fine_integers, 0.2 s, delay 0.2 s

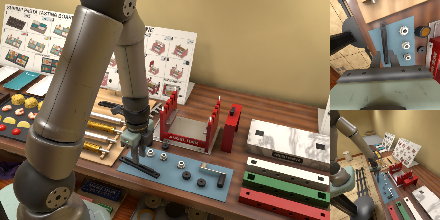R 381 -46 58, 0 -1 -100, 98 -20 0, 26. Base. Camera -286 -372 777, 76 28 -59, 35 -94 2
38058,-4567,5804,24301,19794,-83,2594,0,0,0

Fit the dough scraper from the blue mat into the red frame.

38086,-4343,5830,24340,19821,59,2294,0,24,0
